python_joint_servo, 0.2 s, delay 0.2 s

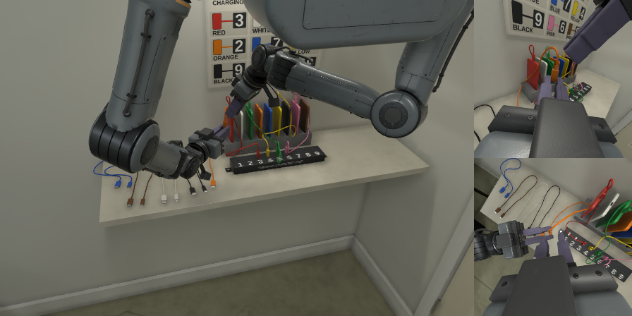R joints -10 -8 -37 103 21 -69 -31, 392 78 1026, 37 35 -86, 69 -73 0, 21. L joints -11 25 -31 76 -11 39 8, 399 106 960, 71 -71 0, -71 -71 0, 11. Torso joints 748. Base. Camera -553 337 1514, 80 -23 -56, -27 -96 1
right.servo_j([-0.166, -0.144, -0.654, 1.802, 0.358, -1.206, -0.550])
right.gripper.move(0.021)
left.servo_j([-0.191, 0.431, -0.533, 1.323, -0.199, 0.678, 0.134])
left.gripper.move(0.011)
torso.move(0.748)
base.move(0.000, 0.000, 0.000)

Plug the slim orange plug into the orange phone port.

right.servo_j([-0.110, -0.152, -0.639, 1.667, 0.206, -1.145, -0.409])
left.servo_j([-0.190, 0.431, -0.533, 1.322, -0.201, 0.679, 0.135])
left.gripper.move(0.000)
